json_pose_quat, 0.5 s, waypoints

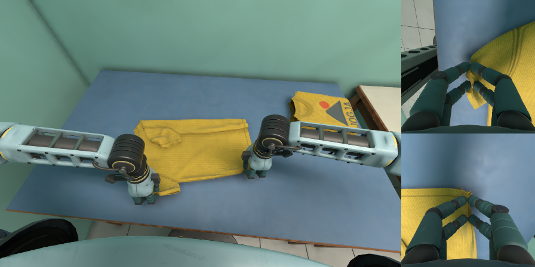R 364 -147 33, -2 0 -100, -99 -14 2, 0, tips 18 -9 131, 19 7 132, -19 7 129, -19 -9 129. L 241 179 40, -16 -2 -99, 98 11 -16, 0, tips 19 11 131, 19 -4 132, -19 0 130, -19 16 130. Base. Head 6 56. Camera 124 7 591, 55 5 -83, 10 -100 0
{"right": {"position": [0.364, -0.147, 0.033], "rotation": [0.006, 0.755, -0.656, -0.006], "gripper": 0.000, "thumb": [0.018, -0.009, 0.131], "index": [0.019, 0.007, 0.132], "middle": [-0.019, 0.007, 0.129], "ring": [-0.019, -0.009, 0.129]}, "left": {"position": [0.241, 0.179, 0.040], "rotation": [0.053, -0.663, -0.744, 0.060], "gripper": 0.000, "thumb": [0.019, 0.011, 0.131], "index": [0.019, -0.004, 0.132], "middle": [-0.019, 0.000, 0.130], "ring": [-0.019, 0.016, 0.130]}, "base": [0.000, 0.000, 0.000], "head": [0.097, 0.978]}

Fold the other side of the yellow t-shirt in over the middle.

{"right": {"position": [0.372, -0.146, 0.042], "rotation": [0.022, 0.754, -0.656, -0.022], "thumb": [0.018, 0.022, 0.109], "index": [0.019, -0.037, 0.092], "middle": [-0.019, -0.029, 0.099], "ring": [-0.019, 0.028, 0.100]}, "left": {"position": [0.262, 0.181, 0.066], "rotation": [0.066, -0.658, -0.746, 0.075], "thumb": [0.019, -0.021, 0.109], "index": [0.019, 0.040, 0.090], "middle": [-0.019, 0.038, 0.093], "ring": [-0.019, -0.026, 0.100]}}
